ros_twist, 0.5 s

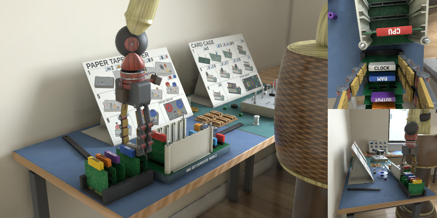R 451 392 108, 0 0 -100, -99 13 0, 66. Base. Camera -224 1118 538, 59 -74 -32, -79 -62 -1

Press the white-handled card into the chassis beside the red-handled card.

twist: {linear: {x: 0.000, y: -0.001, z: 0.000}, angular: {x: 0.00, y: 0.00, z: 0.00}}
gripper: {position: 0.026}
cmd_vel: {linear: {x: 0.000, y: 0.000}, angular: {z: 0.000}}
